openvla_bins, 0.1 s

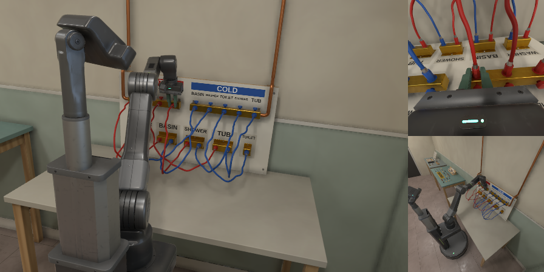R -160 -161 1578, 1 79 61, -97 -14 19, 20. Base. Camera 1531, 6 -94 -34

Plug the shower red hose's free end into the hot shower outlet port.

128 126 126 128 128 128 76 128 128 128
